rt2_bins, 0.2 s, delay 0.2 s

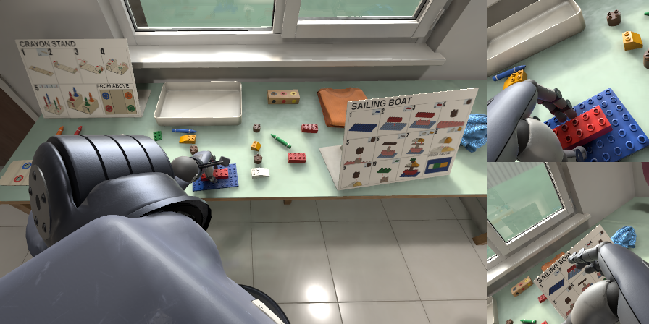R 501 -46 1235, 4 85 -53, 100 -2 3, 96, tips 15 -12 123, 21 106 124, 4 106 125, -13 107 122, -28 104 102. L 306 448 782, 19 -12 -97, -57 -82 -1, 38, tips 16 -21 124, 24 -72 125, 7 -76 126, -10 -42 59, -22 -41 53. Base. Head 49 54. Camera 98 55 1454, 38 44 -81, 75 -66 0

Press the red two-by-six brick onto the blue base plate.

0 128 128 128 128 128 128 0 128 128 128 128 128 128 128 128 128 128 128 128 128 128 128 123 119 130 137 143 129 151 128 128 128 128 128 128 128 128 128 128 128 128 128 128 129 128 128 128 128 128
